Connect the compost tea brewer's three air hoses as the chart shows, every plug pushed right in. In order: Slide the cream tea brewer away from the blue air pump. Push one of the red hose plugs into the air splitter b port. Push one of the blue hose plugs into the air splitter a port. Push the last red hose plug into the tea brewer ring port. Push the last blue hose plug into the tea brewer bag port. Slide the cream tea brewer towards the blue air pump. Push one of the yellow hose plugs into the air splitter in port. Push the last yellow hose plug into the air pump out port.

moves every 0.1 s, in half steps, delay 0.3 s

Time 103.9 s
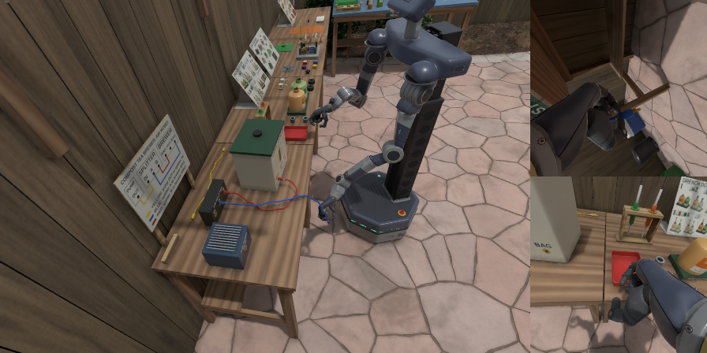C545 R541741577476590463416500555015t517526607i517568608m506544574r490540566l478539560e612739636 L542824472502554416598480490003t518467608i519443608m507456569r490460561l479461555e624738508

Lt500495498i501504498m500500501r500500501l500500501
Lt500501500i500499500m500500502
Lt500503500i500497500
Lt500504500i499496500
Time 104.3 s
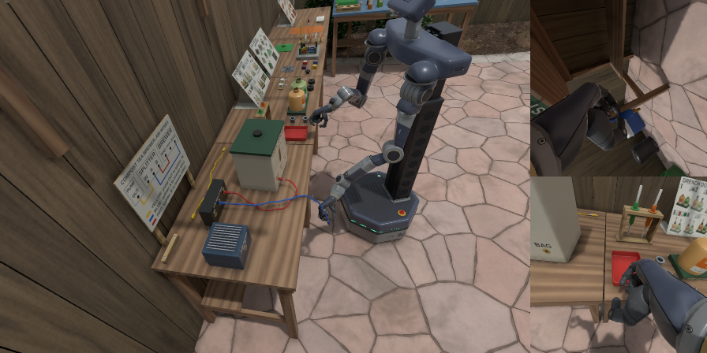C545 R541741577476590463416500555015t517526607i517568608m506544574r490540566l478539560e612739636 L542824472502554416598480490003t518468608i519443608m507456566r491460559l479461553e624738508

Lt500505500i499493499m500500501r500500501l501500501
Lt500501499m500500504r500500503l500500502
Lm500500505r499499503l500500503
Lr499499503l500500503
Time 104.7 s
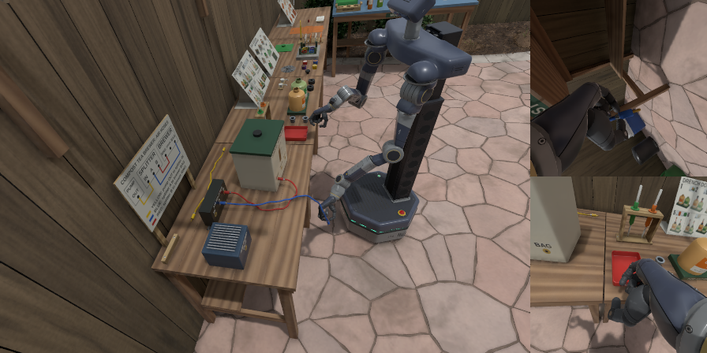C545 R541741577476590463416500555015t517526607i517568608m506544574r490540566l478539560e612739636 L542824472502554416598480490008t518471608i518440609m507456568r491460560l479461555e624738508

Lt500499499m500500502r500500502
Lm500500501r500500502l500500502
L500496500r500500502
L501494498m500500501
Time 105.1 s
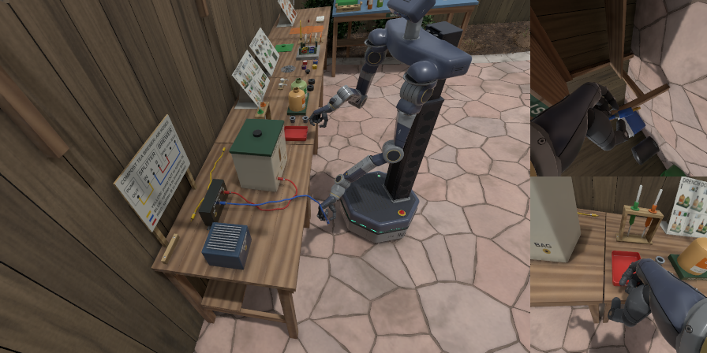C545 R541741577476590463416500555015t517526607i517568608m506544574r490540566l478539560e612739636 L542824472502554416598480490010t518471607i518435608m507457573r490459564l479461558e624738508

L502494497
L500494496
hold
hold
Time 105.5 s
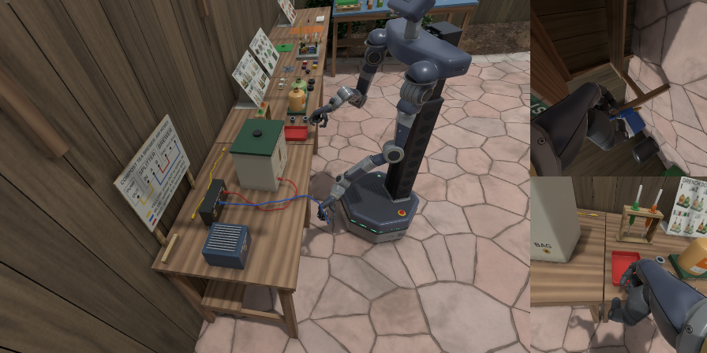C545 R541741577476590463416500555015t517526607i517568608m506544574r490540566l478539560e612739636 L542824472502554416598480490010t518471607i518435608m507457574r490460566l478461560e625739508

hold
Lt500495500i500505500
hold
hold
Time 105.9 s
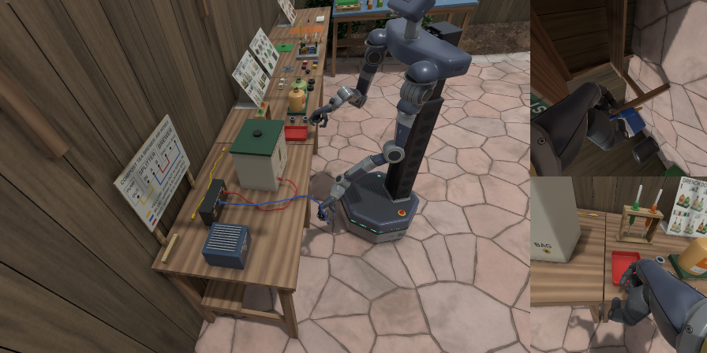C545 R541741577476590463416500555015t517526607i517568608m506544574r490540566l478539560e612739636 L542823471502554416598480490010t518471607i518435608m507457574r490460566l478461560e625739508

Li501505500
Lt500499500i501505500
Lt500498500i501505500
Lt500497500i500499500
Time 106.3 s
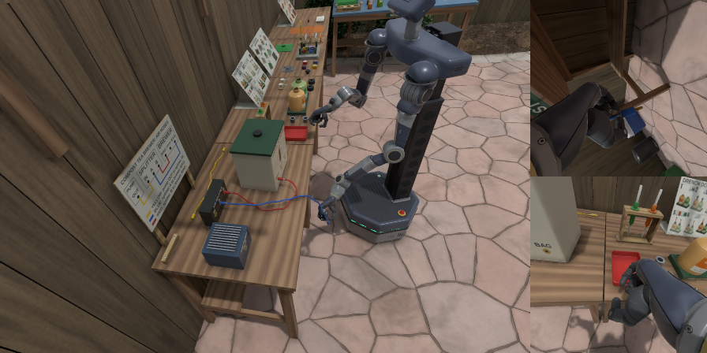C545 R541741577476590463416500555015t517526607i517568608m506544574r490540566l478539560e612739636 L542823471502554416598480490003t518466607i518440608m507457574r490460566l478461560e625739508

hold
Lt499497500
Lt500497500
Lt500496500
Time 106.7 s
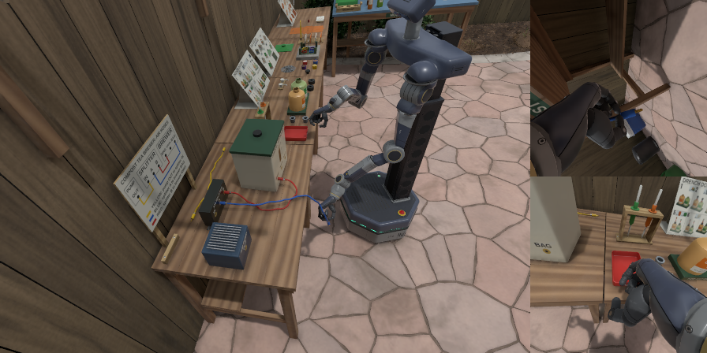C545 R541741577476590463416500555015t517526607i517568608m506544574r490540566l478539560e612739636 L542823471502554416598480490000t518464607i519444608m507457574r490460566l478461560e625739508

Lt500496500
Lt500497498i500504499
Lt502489492i502513493m500500498r500500498l501500498
Lt500499500i500505500m499500500r500501500l501500500
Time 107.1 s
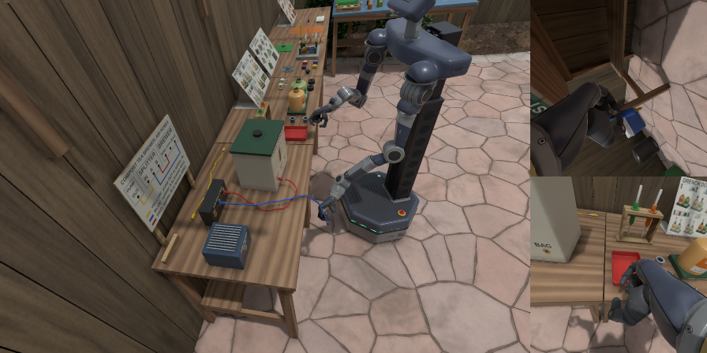C545 R541741577476590463416500555015t517526607i517568608m506544574r490540566l478539560e612739636 L542823471502554416598480490000t518460607i519442608m507457574r490460566l478461560e625739508

Li500503501r500500501
Lt500496498i500505498r500500501
Lt502485490i503514490m500500497r500500498l500500498
Lt504477482i505521483r500500497
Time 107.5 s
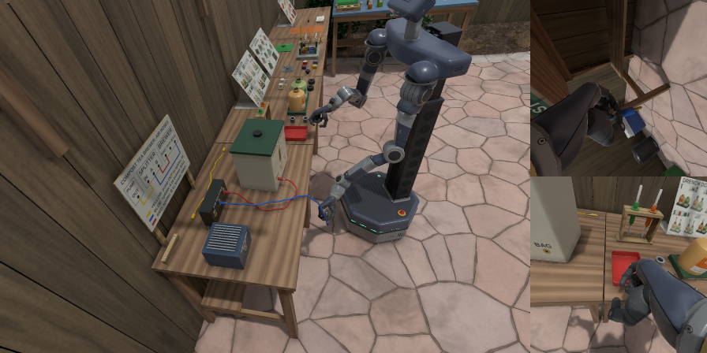C545 R541741577476590463416500555015t517526607i517568608m506544574r490540566l478539560e612739636 L542823471502554416598480490000t518457606i519446608m506457573r490460565l479461559e625739508

Lm501500497r500500497l501500497
Li505520485m500500498r500500498l501500498
Lt503485489i503514490m500500499r500500499l501500499
Lt501501497i500499497m500500502r500500502l500500501
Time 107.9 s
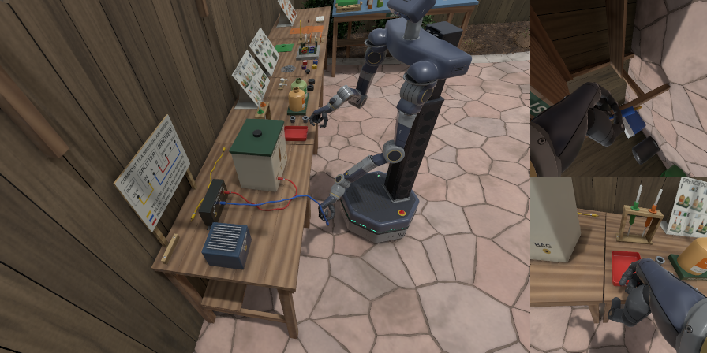C545 R541741577476590463416500555015t517526607i517568608m506544574r490540566l478539560e612739636 L542823471502554416598480490000t517457606i519447607m506457571r490460564l479461558e625739508

Lt500514500i498487500l500500503
Lt500517501i498484501
Lt499515503m500500502r500500502l500500502
Lt499507501m500500502
Lt500502500i500499500
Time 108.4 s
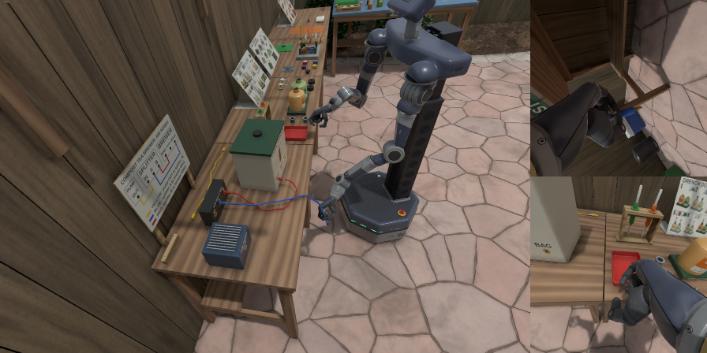C545 R541741577476590463416500555015t517526607i517568608m506544574r490540566l478539560e612739636 L542823471502554416598480490000t518463605i518441606m507457572r490460564l479461558e625739508

hold
Li500501500
hold
hold
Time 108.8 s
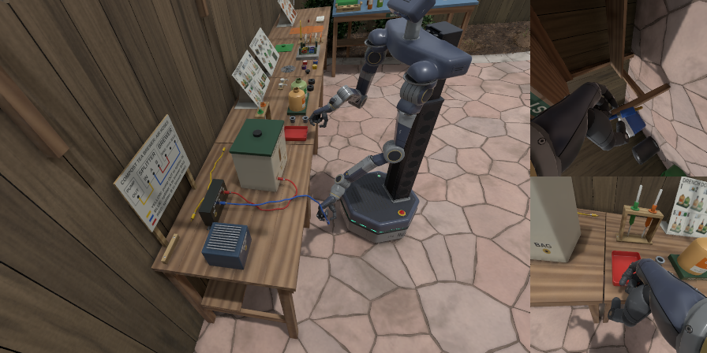C545 R541741577476590463416500555015t517526607i517568608m506544574r490540566l478539560e612739636 L542823471502554416598480490015t517474607i517431608m507457574r490460566l479461560e625739508

hold
L503500499496502502500
L503500499491506504500
L503500499490506505500
L501500498491506504500
